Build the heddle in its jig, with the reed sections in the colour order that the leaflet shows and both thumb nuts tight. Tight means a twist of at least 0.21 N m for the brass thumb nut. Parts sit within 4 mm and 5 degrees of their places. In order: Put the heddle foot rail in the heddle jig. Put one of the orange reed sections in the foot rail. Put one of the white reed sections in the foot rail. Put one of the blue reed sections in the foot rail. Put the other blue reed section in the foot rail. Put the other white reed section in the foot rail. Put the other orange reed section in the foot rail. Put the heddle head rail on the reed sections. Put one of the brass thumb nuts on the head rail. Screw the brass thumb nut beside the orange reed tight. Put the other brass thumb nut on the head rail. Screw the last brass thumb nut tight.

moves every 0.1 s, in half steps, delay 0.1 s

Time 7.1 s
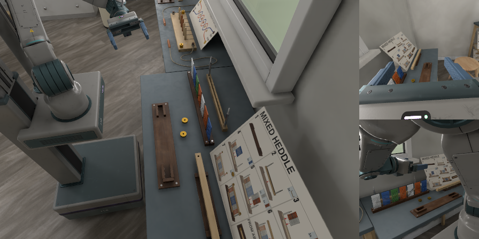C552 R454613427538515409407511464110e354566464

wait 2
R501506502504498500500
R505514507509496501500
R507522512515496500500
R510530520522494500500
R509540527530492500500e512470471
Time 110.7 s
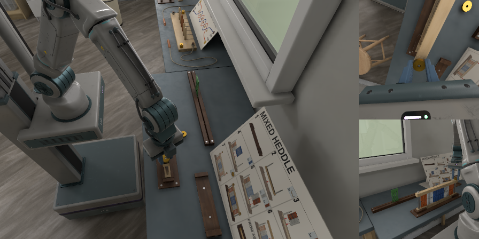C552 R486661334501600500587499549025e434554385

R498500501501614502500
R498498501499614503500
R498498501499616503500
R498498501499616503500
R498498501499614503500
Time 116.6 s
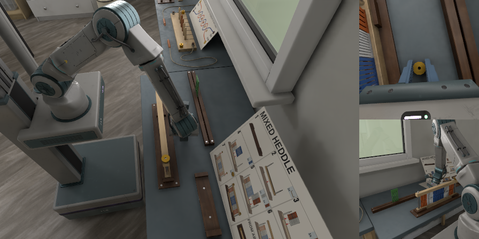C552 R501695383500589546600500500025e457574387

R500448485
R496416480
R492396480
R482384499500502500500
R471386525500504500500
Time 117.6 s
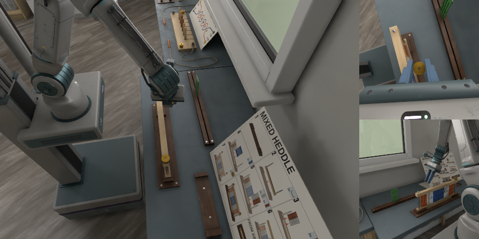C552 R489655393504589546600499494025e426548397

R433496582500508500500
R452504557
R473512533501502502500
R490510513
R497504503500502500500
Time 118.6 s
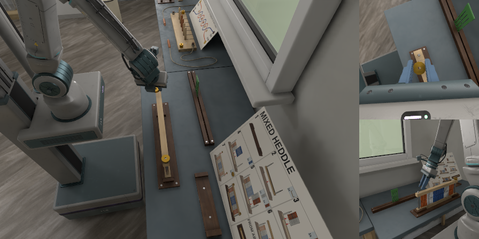C552 R474655411506589545599499487025e411541401

R505500537
R505500533
R502502521
R501508508
R500510500
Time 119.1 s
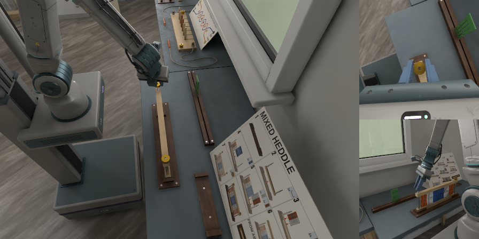C552 R475656419506589545599499487025e411541403

R499510498
R499508498
R500508500
hold
hold
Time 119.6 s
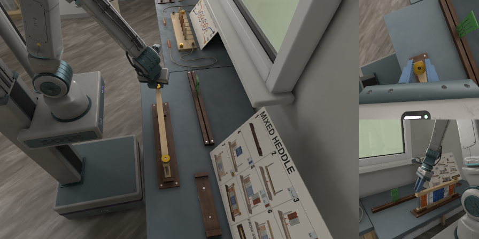C552 R475658419506589545599499487025e413542403

hold
R500504500
R500506500500500500517
hold
hold
hold
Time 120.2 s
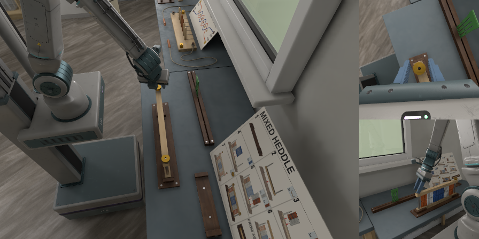C552 R475659419506589545599499487042e413542403

R500502500498496501500
R497502497487478501500
R496502495478454498500
R498500494472424495500
R497500493471400493500
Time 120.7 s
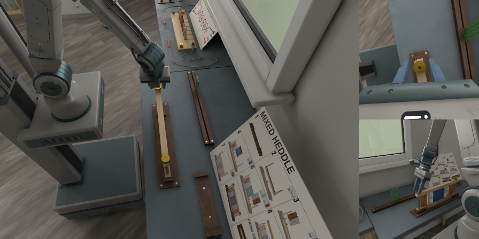C552 R474660418498593536599499510042e414543405

R499500492473390487500
R499502492478388483500
R501502493483388481500
R504502494487390479500
R503500497493390479500
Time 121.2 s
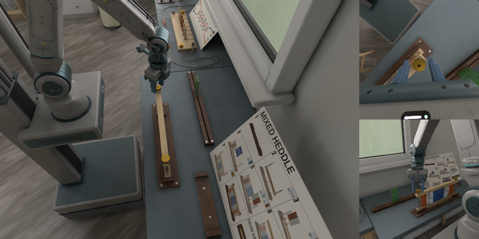C552 R474660416491599506545498589042e415543409

R501500497498390479500
R501500497501388487500
R502500499500388496500
R501500502500388500500
R500500500500390500500
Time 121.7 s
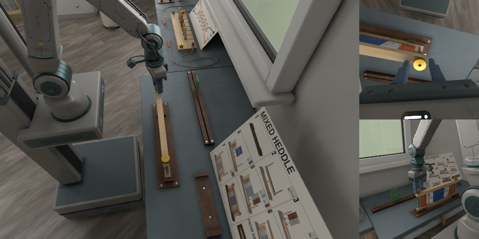C552 R475660416501600501449500586042e411542406

R500500500500390500500
R500500500500396500500
R500500500500432500500
hold
R500500500500496500500
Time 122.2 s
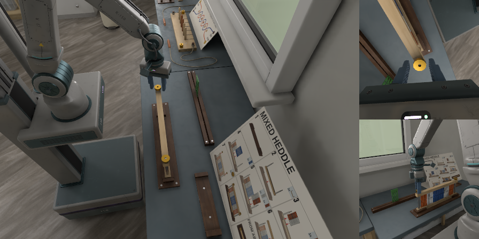C552 R475660416501600501403501525042e411542404

hold
hold
R499500503500502500494
R499502503500502500460
R499502503500500500460
R500502500502500499490
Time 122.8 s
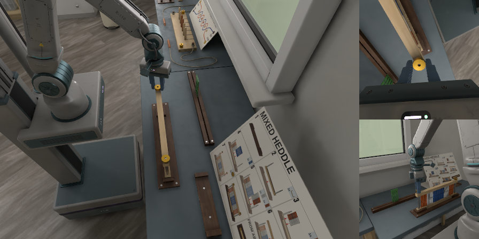C552 R475660416501600501403501523026e411542404

R500502500502500499490
R500502500500508500490
R500502500500546500500
R500502500500588500500
R500502500500610500500
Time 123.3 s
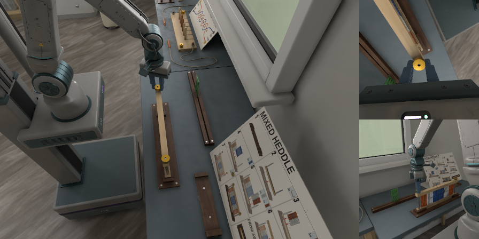C552 R475660416501600501406501535025e411542404

R500502500500614500500
R498502501500614500500
R498502501501614502500
R498500501501614502500
R498500501501614502500
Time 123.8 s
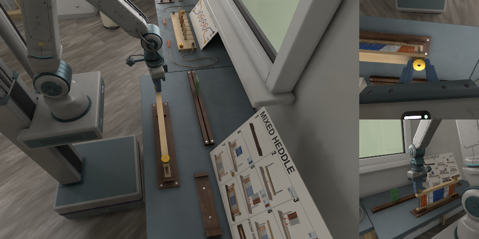C552 R475660416502600501480499598025e410542407

R498500501501614502500
R499500503501614502500
R499500503501614502500
R499500503501614502500
R499500503501614502500
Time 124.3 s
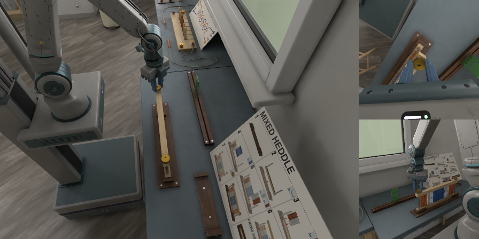C552 R475660416502600501566498575025e410542410

R499500503501614502500
R499500503500614500500
R499500503500612500500
R501500502502612499500
R501500502502614499500
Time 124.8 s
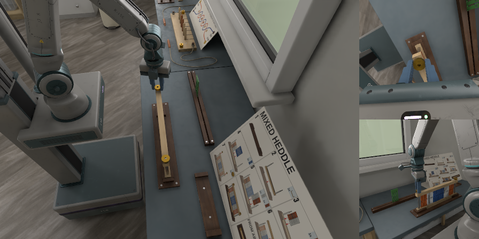C552 R474660416501600500596499473025e410542413

R501500502500614500500e498502522
R501500502500606500500
R501500502500568500500
R501500502502528499500
hold
